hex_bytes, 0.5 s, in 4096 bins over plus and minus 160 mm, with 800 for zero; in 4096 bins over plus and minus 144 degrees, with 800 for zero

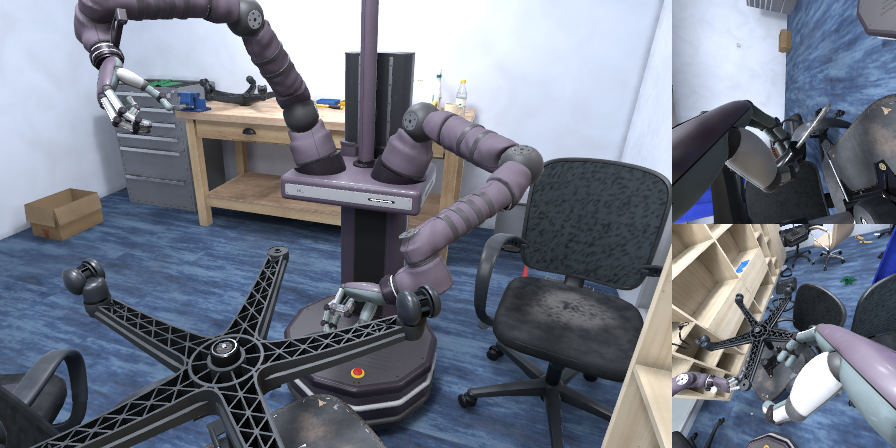R -376 167 928, 76 65 -2, -32 34 -89, 62, tips 15 3 139, 24 81 140, 6 80 141, -9 32 70, -22 32 62. L -4 617 778, -61 69 -39, 61 10 -78, 14, tips 15 -25 139, 23 -52 141, 6 -56 141, -9 -37 58, -23 -36 52. Camera 1370, 0 41 91, 100 0 0

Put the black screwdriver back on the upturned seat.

7F78037FA80080080073180080080080080080080080080080080080080080080084661EDEB7A18CA868FFE800800800800800800800800800800800800800800800
